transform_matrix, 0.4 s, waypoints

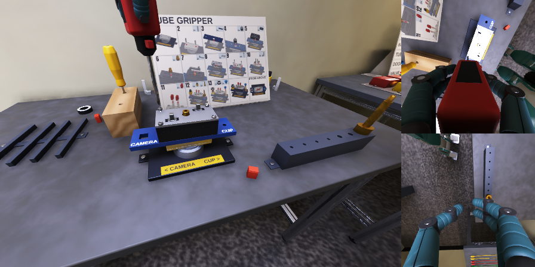R 331 -330 275, -1 -1 -100, 97 24 -1, 17, tips 0 -18 146, 12 16 146, -12 16 146. L 440 84 253, 1 0 -100, -87 -50 -1, 35, tips 0 26 144, 12 -26 146, -12 -26 146. Base. Head 0 38. Camera 195 0 232, 79 0 -61, 0 -100 0
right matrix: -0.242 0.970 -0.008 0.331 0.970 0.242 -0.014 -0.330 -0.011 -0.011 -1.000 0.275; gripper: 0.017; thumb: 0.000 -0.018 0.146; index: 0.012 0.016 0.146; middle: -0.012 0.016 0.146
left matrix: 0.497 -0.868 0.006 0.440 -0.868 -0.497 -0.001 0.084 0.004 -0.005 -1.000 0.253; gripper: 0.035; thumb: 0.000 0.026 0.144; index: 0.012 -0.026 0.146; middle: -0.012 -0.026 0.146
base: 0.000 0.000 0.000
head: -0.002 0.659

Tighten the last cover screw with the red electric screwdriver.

right matrix: -0.242 0.970 -0.009 0.331 0.970 0.242 -0.014 -0.331 -0.011 -0.012 -1.000 0.275; index: 0.012 0.015 0.146
left matrix: 0.498 -0.867 0.006 0.440 -0.867 -0.498 -0.001 0.082 0.003 -0.005 -1.000 0.249; gripper: 0.021; thumb: 0.000 -0.004 0.132; index: 0.012 -0.001 0.137; middle: -0.012 -0.002 0.137
